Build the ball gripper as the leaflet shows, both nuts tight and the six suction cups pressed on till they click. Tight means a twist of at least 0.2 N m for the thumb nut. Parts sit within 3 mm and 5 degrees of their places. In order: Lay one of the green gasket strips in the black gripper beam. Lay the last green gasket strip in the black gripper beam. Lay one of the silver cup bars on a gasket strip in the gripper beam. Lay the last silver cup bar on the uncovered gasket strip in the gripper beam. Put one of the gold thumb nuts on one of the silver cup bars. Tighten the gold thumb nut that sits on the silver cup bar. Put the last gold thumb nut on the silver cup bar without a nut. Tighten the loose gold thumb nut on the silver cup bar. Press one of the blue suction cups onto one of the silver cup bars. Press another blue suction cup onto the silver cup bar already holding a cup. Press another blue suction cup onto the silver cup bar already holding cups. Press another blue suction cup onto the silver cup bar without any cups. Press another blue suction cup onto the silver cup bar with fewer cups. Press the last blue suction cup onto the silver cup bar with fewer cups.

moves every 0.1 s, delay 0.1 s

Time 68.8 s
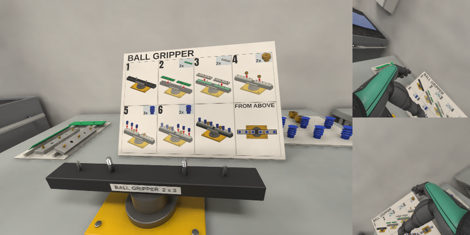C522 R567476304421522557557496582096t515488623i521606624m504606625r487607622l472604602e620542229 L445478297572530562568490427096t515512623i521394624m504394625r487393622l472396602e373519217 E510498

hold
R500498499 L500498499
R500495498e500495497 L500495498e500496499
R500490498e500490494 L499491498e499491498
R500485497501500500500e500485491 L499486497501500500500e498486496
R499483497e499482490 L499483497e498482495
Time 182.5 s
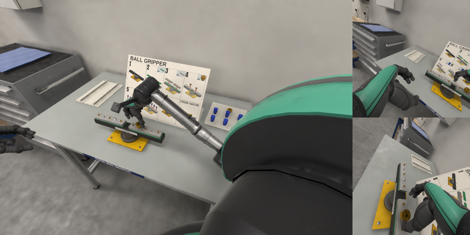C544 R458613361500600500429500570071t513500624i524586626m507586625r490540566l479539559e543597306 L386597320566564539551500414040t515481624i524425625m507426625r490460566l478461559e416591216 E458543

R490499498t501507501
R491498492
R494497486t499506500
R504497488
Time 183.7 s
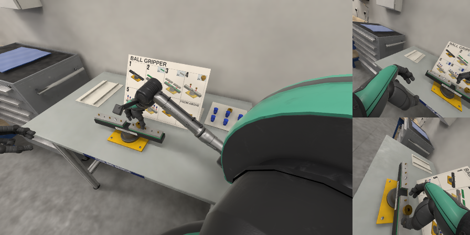C544 R460612358500600500429500570064t515507624i524586626m507586625r490540566l479539559e546598305 L386598320566564539551500414040t515481624i524425625m507426625r490460566l478461559e416591216 E458543

R501500499500493500500t500506500i500495500m500494500
R502500499499485500500t500512500i500490500m500489500
R503500499499481501500t500512500i500489500m500488500
R502500499500481501500t500511500i500489500m500490500
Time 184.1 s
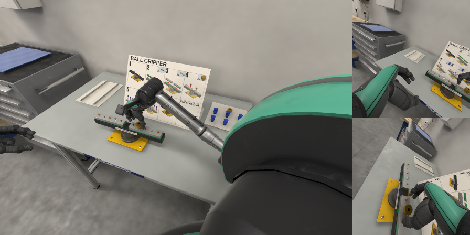C544 R461613358501600499423501563054t515512624i524581626m507581625r490540566l479539559e548597306 L386597320566564539551500414040t515481624i524425625m507426625r490460566l478461559e416591216 E458543

R502500499500481501500t500502500i500498500m500498500
R502500499500481500500t500506499i500498499m500498499r500501498l500500498
R502500499500481501500t500509498i500498499m500497498r500500497l501500497
R502500498500481501500t500511498i499494499m500494498r500500497
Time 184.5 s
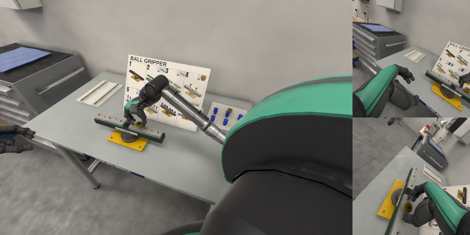C544 R461613357500600500410500544038t515520624i524573626m507573625r490540566l479539559e551595309 L386597320566564539551500414040t515481624i524425625m507426625r490460566l478461559e416591216 E458543

R502500499499482501500m500495499r500500497l501501498
R501500499499482500500t500508499i500496500m500496500r500500497l500500498
R501500499499481500500t500507499i500497500m500497500r500500497l500500498
R501500499500482501500t499495501i501503501m500504502r500500505l500499504
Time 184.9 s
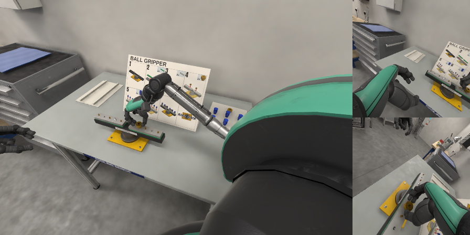C544 R462613356500600499401500516025t516527623i523568625m506567624r490540561l479540556e552592312 L386597320566565539551500414040t515481624i524425625m507426625r490460566l478461559e416591216 E458543

R500500500500488501500r499501504
Rt498493501r499501504
Rt499498500i500501500r500500502
hold
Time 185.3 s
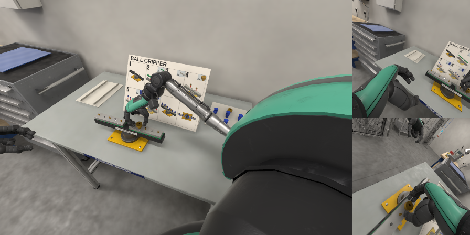C544 R463613356500600499400500499032t515523624i524570625m507570625r490541565l479539559e551591314 L386598320566564539551500414040t515481624i524425625m507426625r490460566l478461559e416591216 E458543

Rt500501500
Rt500505500i500495500m500495500
hold
R500500499500501499500t500505500i500495500m500494500
Rt500504500i500495500m500494500
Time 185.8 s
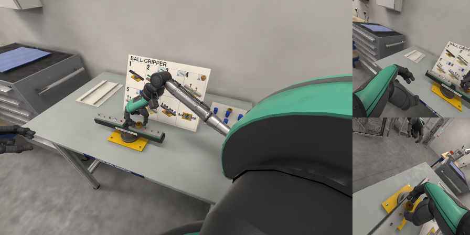C544 R463613356500600499400500499026t515526624i524567625m507567626r490540566l479539560e551591314 L386597320566564539551500414040t515481624i524425625m507426625r490460566l478461559e416591216 E458543

R500499500500501500500t500499500i500495500m500494500
Ri500495500m500499500
R501500500500501500500t500502500i500499500m500498499
R501500500t501514497i499495498m499493497r500500498l500500499
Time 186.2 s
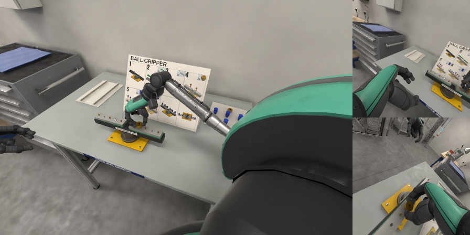C544 R463613356500600499400500500022t515526624i524562626m507563626r490540566l479539560e551591314 L386598320566564539551500414040t515481624i524425625m507426625r490460566l478461559e416591216 E458543

R501500500500508500500t502522493i498490496m499488495r500500497l500500497
R501500500500519500500t502521493l501500497
R501500500500529500500t502521494i498489497m500488495r500500497
R500500500500532499500t502520494r500500497l501501497
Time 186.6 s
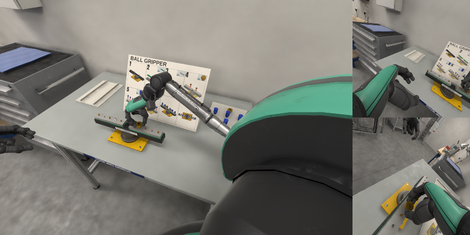C544 R463613356500600499401500512018t515529624i524561625m506563626r490540564l479539557e552592312 L386598320566564539551500414040t515481624i524425625m507426625r490460566l478461559e416591216 E458543

R500500500501533499500
R500500500501533499500t502522493i498489496m499487494r500500497l500500498
R501500499500533499500r500500497l500500498
R501500499500532499500t503522493l500500498
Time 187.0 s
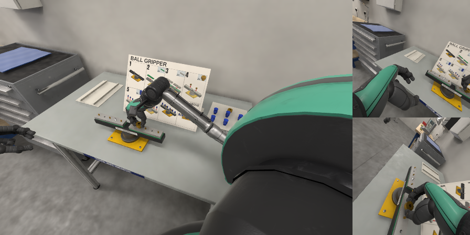C544 R463613356500600499416500554018t514529624i524561626m507563626r491540560l479540554e552596307 L386598320566564539551500414040t515481624i524425625m507426625r490460566l478461559e416591216 E458543

R501500499500525499500t504523492i498489496m499486494r499501498l500501498
R501500500501514499500t505526491i497487495m499484493
Rt506528489i497486494m499483492r500501499l500501499
Rr500501499l500501499 L501499500
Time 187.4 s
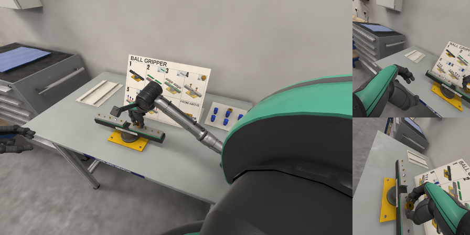C544 R463613356500600499439500579017t512529624i524560625m507563626r490541558l479541552e548598303 L386598320566564539551500414040t515481624i524425625m507426625r490460566l478461559e416591216 E458543

R501500500t507528489
R501499500499501500500r500501499
R501499500499510500500
R501500499500520499500
R500499499501526499500t507528489r499501499
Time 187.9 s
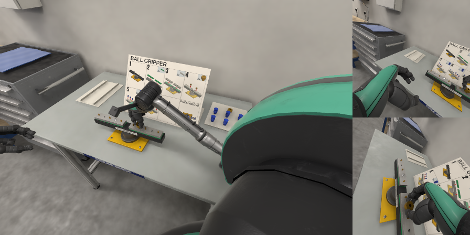C544 R463613356500600499441501580017t513530624i525560625m507563626r490542556l478542551e547599303 L386597320566564539551500414040t515481624i524425625m507426625r490460566l478461559e416591216 E458543

R500499499500526499500
R500499499500526499500
R500499499500527499500
R500499498500527499500
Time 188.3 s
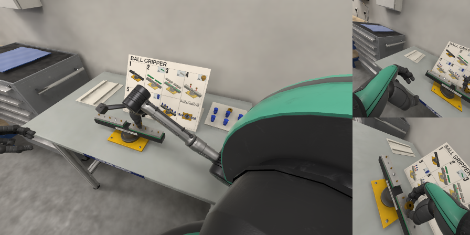C544 R463613356500600499475501597017t512530624i525560625m507563626r490543556l478542551e539601300 L386597320566564539551500414040t515481624i524425625m507426625r490460566l478461559e416591216 E458543

R500499498500525499500t510528489m498482492
R501499498500517499500
hold
hold
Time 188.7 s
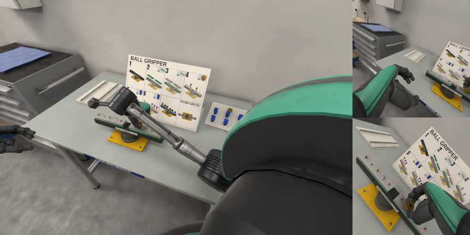C544 R463613356500600499507501600016t511531623i525560625m506563626r490543556l478542551e531601298 L386598320566564539551500414040t515481624i524425625m507426625r490460566l478461559e416591216 E458543

R501499499500500500500t513527490i496486495
hold
hold
R501499498500508500500
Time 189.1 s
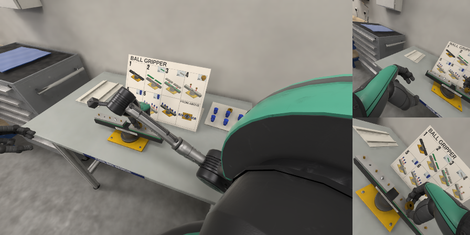C544 R463613356500600500508500600016t511531624i524561625m505563626r490543556l478542551e531601298 L386598320566564539551500414040t515481624i524425625m507426625r490460566l478461559e416591216 E458543

R501499498500514500500t512527489i496484494
R501499498500512499500
hold
R501499498
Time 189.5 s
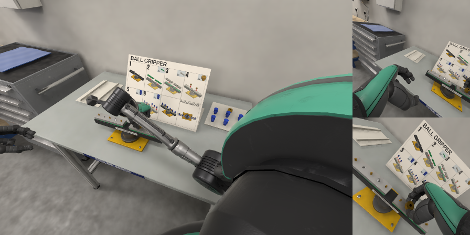C544 R463613356500600500521500598016t512531624i524561625m505563626r490543556l478542551e528601298 L386598320566564539551500414040t515481624i524425625m507426625r490460566l478461559e416591216 E458543

R501499498499501500500t513527489
hold
R501499499500500500500
hold
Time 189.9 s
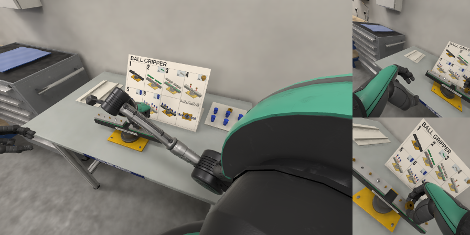C544 R463613356500600500522500598016t512531624i524561625m505563626r490543556l478542551e527601298 L386598320566564539551500414040t515481624i524425625m507426625r490460566l478461559e416591216 E458543

hold
Rt514528489
Rt509517495i498490497m500489496
R501499498499501500500t502503499i500498499m500498499
R501499498499502500500t500499500i500501500m500501500
Rt500498500i499501500m500501500
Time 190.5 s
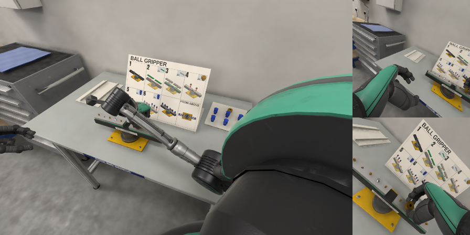C544 R463613356500600500521500598017t512530624i525562626m505564626r490543556l478542551e527601298 L386598320566564539551500414040t515481624i524425625m507426625r490460566l478461559e416591216 E458543

Rt500498500i499502500m500501500
R502500499500501500500t500497500i499502500m500501499
Rt501493500i499507499m500506499r500499502l500499501
Rt502493500i499509499m501507499r500499504l500499503
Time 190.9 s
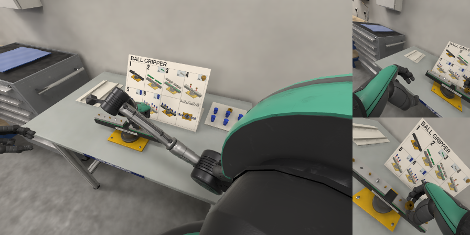C544 R463613356500600500523500597022t512529624i525565626m505567627r490543556l478542551e527601298 L386598320566564539551500414040t515481624i524425625m507426625r490460566l478461559e416591216 E458543

Rt503495500m501505499r501497505l500499503
Ri500503500r500499506l501499505
Ri500499501
R500499500r500501503l500500503
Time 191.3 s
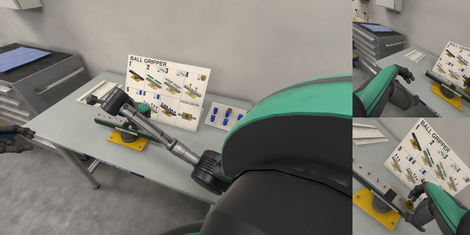C544 R463613356500600500524500597037t514521624i523574625m506573625r490540561l478540555e527601298 L386597320566564539551500414040t515481624i524425625m507426625r490460566l478461559e416591216 E458543

R500490500i500499500r500500502l500500502
R501479501t500500501r500500502
R513477504500499500500
R530484508499496500500r500500501l501500501
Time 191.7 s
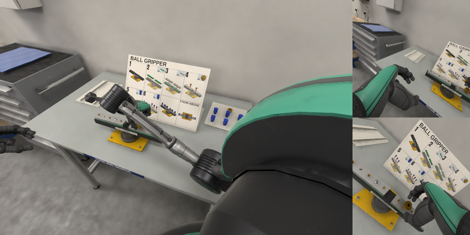C544 R463609356500600500524500597036t515521624i523572625m506573625r490540565l478540558e526600299 L386597320566564539551500414040t515481624i524425625m507426625r490460566l478461559e416591216 E458543

R546493511499494500500
R554497511500494500500l500499501
R557499509500494500500
R557500507500493500500
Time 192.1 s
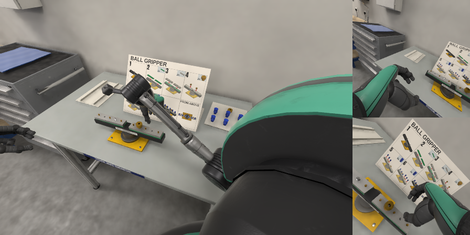C544 R478605360500600499517501599036t515521625i524572625m506573625r490540566l479539559e538601299 L386597320566564539551500414040t515481624i524425625m507426625r490460566l478461559e416591216 E458543

R556500506500493500500
R556500505500493500500e548497484
R557500505500494500500
R557500505500494500500
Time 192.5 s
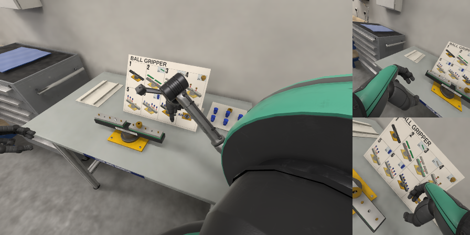C544 R501605362500600500507500600036t515521625i524572625m506573625r490540566l478539560e557602293 L386597320566564539551500414040t515481624i524425625m507426625r490460566l478461559e416591216 E458543

R557500506500494500500
R557500508500493500500
R556500510500493500500
R555500513500493500500
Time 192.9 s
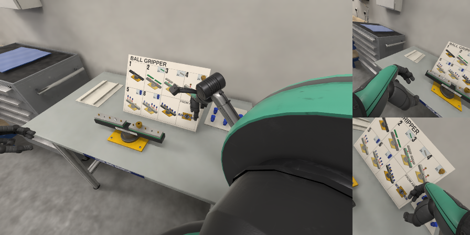C544 R521605364500600500499500600036t515521625i524572625m506573625r490540566l478539560e571600284 L386597320566564539551500414040t515481624i524425625m507426625r490460566l478461559e416591216 E458543

R554500516500494500500
R553500520500494500500
R551500525500493500500
R548501529500493500500
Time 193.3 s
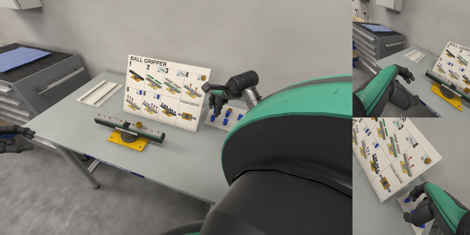C544 R545605371500600499488501599036t515521625i524572625m506573625r490540566l478539560e578597279 L386597320566564539551500414040t515481624i524425625m507426625r490460566l478461559e416591216 E458543

R544504534500494500500
R540508537500494500500
R535514540501493500500
R530520541501493499500
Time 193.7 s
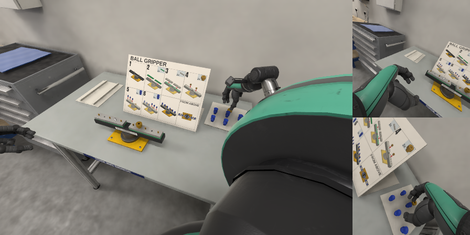C544 R563607384500600499479501598036t515521625i524572625m506573625r490540566l478539560e582592286 L386597320566564539551500414040t515481624i524425625m507426625r490460566l478461559e416591216 E458543

R523525537501494499500
R518528532501495499500
R511530524501495500500
R507529518501496500500
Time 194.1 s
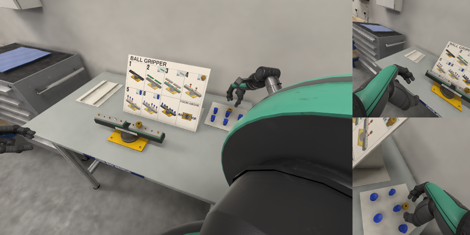C544 R573615399500600499470501595036t515521625i524572625m506573625r490540566l478539560e583587296 L386597320566565539551500414040t515481624i524425625m507426625r490460566l478461559e416591216 E458543

R503526511501497500500
R502521507501497499500
R501513503
R500505501
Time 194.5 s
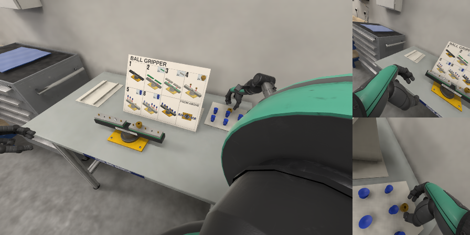C544 R576626405500600499465501594036t515521625i524572625m506573625r490540566l478539560e581586301 L386597320566565539551500414040t515481624i524425625m507426625r490460566l478461559e416591216 E458543

R499501499500500500500
hold
hold
R500507500
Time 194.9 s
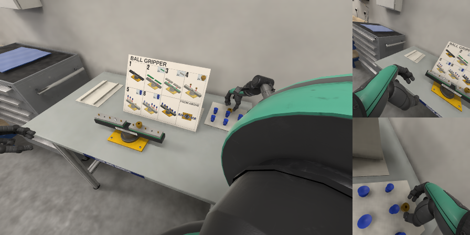C544 R576627405500600500464500593036t515521625i524572625m506573625r490540566l478539560e580586301 L386597320566564539551500414040t515481624i524425625m507426625r490460566l478461559e416591216 E458543

R499514500500500501500
R499516500
R499513500
R500508499
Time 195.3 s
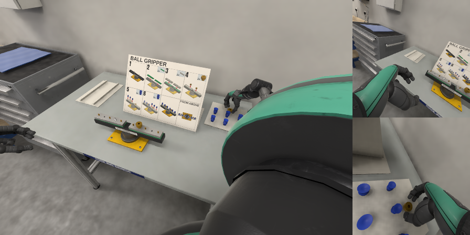C544 R576632406500600500464500593036t515521625i524572625m506573625r490540566l478539560e579587301 L386597320566565539551500414040t515481624i524425625m507426625r490460566l478461559e416591216 E458543

hold
hold
hold
R500500500t500506499i500495500m501496500
hold
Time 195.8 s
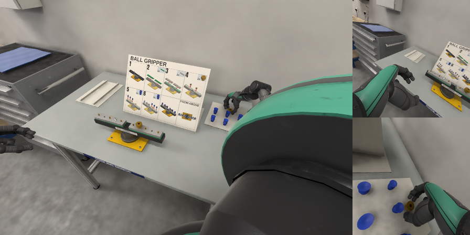C544 R576633405499600500464500593036t515521625i524572625m506573625r490540566l478539560e579588301 L386597320566564539551500414040t515481624i524425625m507426625r490460566l478461559e416591216 E458543

Rt500505500i500495500m500496500
Rt500503500i500495500m500496500
Rt500503500i500495500m500496500
Rt500504500i500495500m500496500
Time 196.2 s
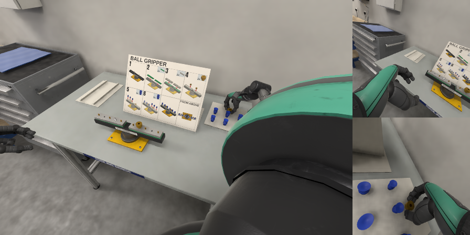C544 R576634405500600500464500593024t515527624i524565625m506567625r490540566l478539560e579588301 L386597320566564539551500414040t515481624i524425625m507426625r490460566l478461559e416591216 E458543

Rt500499500i500497500m500496500
Rt501500500i500499500m500501500
Rt501505499i500498499m500499499
Rt501511498i499496499m500498499r500500497l501501498
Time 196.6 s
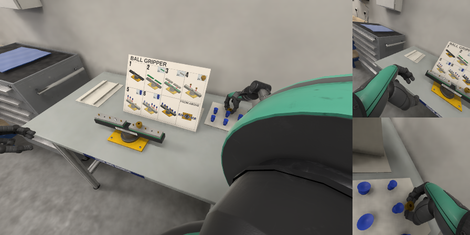C544 R576634405500600500464500593023t515526625i524563626m506565625r490540566l478539560e579588301 L386597320566564539551500414040t515481624i524425625m507426625r490460566l478461559e416591216 E458543

Rt501513496i499494498m500495498
Rt501509498i499495499m500496499r500500497l501501497
Rt501509498i499494499m499495499r500500497
Ri499494498l501500498
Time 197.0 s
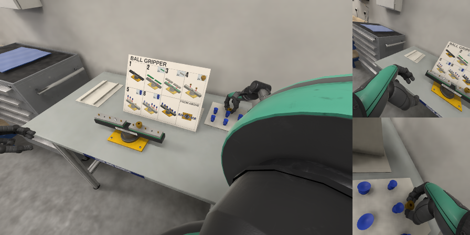C544 R576634405500600500464500593020t515529624i524563626m507565625r490540563l479540557e579588301 L386597320566564539551500414040t515481624i524425625m507426625r490460566l478461559e416591216 E458543

Rr500500497l500500498
hold
Rr500501497l500500498
R500498500
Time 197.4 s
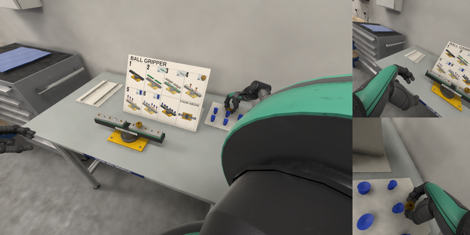C544 R576634405500600500464500593020t515529624i524563625m506564625r490540560l479540555e579588301 L386597320566564539551500414040t515481624i524425625m507426625r490460566l478461559e416591216 E458543

R500488500r500501497l500501498
R499475499
R497461495500498500500
R493455489500496500500t501511497r500501499l500501499
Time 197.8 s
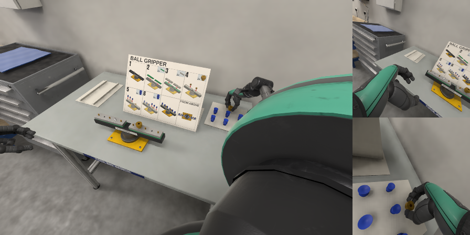C544 R575627405500600500464500593020t515529624i524563625m506564625r490541557l478541552e580587300 L386597320566565539551500414040t515481624i524425625m507426625r490460566l478461559e416591216 E458543

R486454479500494500500t501512497
R480458470500494500500r499502499l500501499
R474466463499494500500m500495498
R470474460499493501500i499494499
